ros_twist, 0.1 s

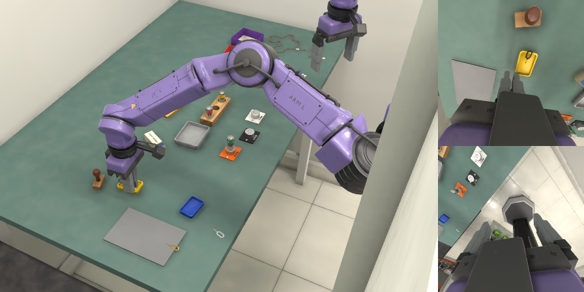R 420 52 1083, 0 0 -100, 0 -100 0, 94. L 465 607 849, 0 0 -100, 66 -75 0, 8. Camera -365 784 1747, 65 -34 -68, -46 -89 0

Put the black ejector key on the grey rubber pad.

right_twist: {linear: {x: 0.000, y: 0.000, z: 0.000}, angular: {x: 0.00, y: 0.00, z: 0.00}}
right_gripper: {position: 0.094}
left_twist: {linear: {x: 0.083, y: -0.017, z: -0.023}, angular: {x: 0.00, y: 0.00, z: 0.00}}
left_gripper: {position: 0.009}
